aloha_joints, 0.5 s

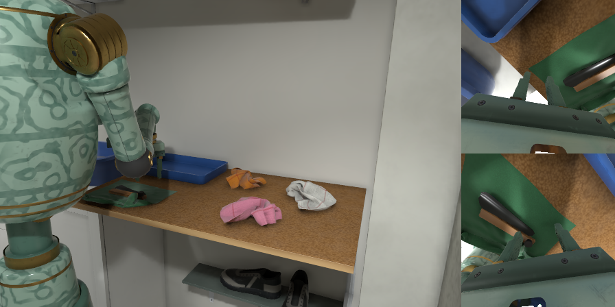R joints 23 -4 -31 91 133 142 107, 407 -52 63, 0 1 -100, 78 -62 -1, 66. L joints 38 14 -44 84 78 -126 36, 457 119 62, 0 0 -100, -76 -64 0, 32. Torso joints 459. Base. Camera -486 -799 440, 87 42 -25, 43 -90 1
[0.656, 0.242, -0.768, 1.467, 1.363, -2.198, 0.625, 0.29, 0.409, -0.066, -0.546, 1.583, 2.330, 2.472, 1.866, 0.60, 0.459, 0.000, 0.000, 0.000]

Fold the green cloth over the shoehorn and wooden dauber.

[0.639, 0.216, -0.752, 1.441, 1.306, -2.174, 0.855, 0.29, 0.407, -0.098, -0.432, 1.549, 2.261, 2.457, 2.052, 0.60, 0.459, 0.000, 0.000, 0.000]
